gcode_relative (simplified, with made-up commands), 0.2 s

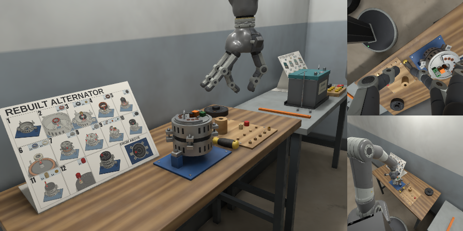R 376 -261 244, 0 0 -100, 97 -26 0, 26, tips 0 -26 176, 30 123 159, 0 23 178, -30 123 159. Base. Camera 894 424 433, -35 -88 -31, -92 39 -7

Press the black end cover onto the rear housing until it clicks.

G91 G1 X0.0 Y0.0 Z0.0 A0.0 B0.0 C0.0 S26.0
M100 (base) -9.1 0.0 -0.4
